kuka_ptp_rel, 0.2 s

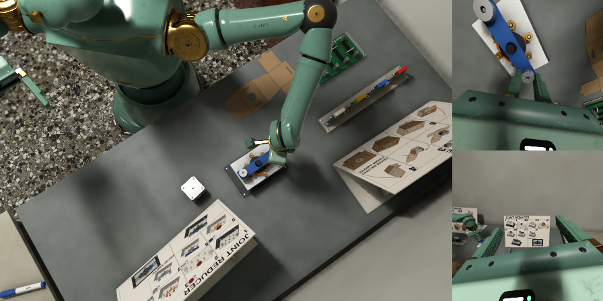R joints 111 44 -48 135 -131 70 20, 440 -31 520, 60 78 -14, 79 -57 22, 110. L joints 55 114 -65 121 -104 73 -99, 310 520 106, 0 -1 -100, -100 -3 0, 25. Torso joints 203. Base. Camera 588 420 1241, -22 -4 -98, -18 98 0

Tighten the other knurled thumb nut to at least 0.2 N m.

L: PTP_REL {A1 -2.98, A2 0.33, A3 2.10, A4 0.06, A5 0.64, A6 -0.94, A7 -22.43}
L: GRIP(12.6)
